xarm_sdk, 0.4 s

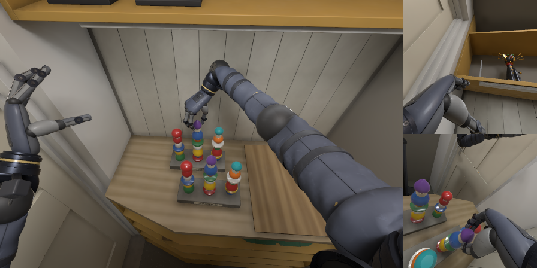R 647 -135 272, 0 0 -100, -29 96 0, 32, tips 15 23 125, 24 70 126, 6 70 126, -10 40 66, -21 39 59. L 517 183 554, 72 -69 -3, -41 -39 -82, 96, tips 15 12 123, 21 -106 124, 4 -106 125, -13 -107 122, -28 -104 102. Camera 127 -19 788, 66 -17 -73, -25 -97 0
right.set_servo_cartesian([646.9, -135.4, 272.3, -179.9, -0.3, -163.3])
right.set_gripper_position(284)
right.move_thumb(14.6, 23.1, 125.3)
right.move_index(24.4, 70.2, 126.0)
right.move_middle(6.3, 70.2, 126.2)
right.move_ring(-9.6, 40.2, 65.7)
right.move_little(-20.9, 39.0, 59.5)
left.set_servo_cartesian([517.2, 183.4, 553.5, -92.3, -34.5, -132.4])
left.set_gripper_position(850)
left.move_thumb(15.1, 12.0, 123.1)
left.move_index(21.1, -105.7, 124.2)
left.move_middle(4.0, -106.2, 125.3)
left.move_ring(-12.5, -106.9, 121.5)
left.move_little(-28.1, -104.4, 102.2)

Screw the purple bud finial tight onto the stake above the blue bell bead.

right.set_servo_cartesian([646.9, -136.8, 270.7, -180.2, -0.3, -186.6])
right.set_gripper_position(142)
right.move_thumb(15.6, 35.1, 122.5)
right.move_index(22.8, 65.2, 124.2)
right.move_middle(6.3, 67.2, 124.2)
right.move_ring(-9.5, 40.2, 61.5)
right.move_little(-20.1, 39.1, 55.3)
left.set_servo_cartesian([517.1, 182.6, 553.7, -92.3, -34.4, -132.4])
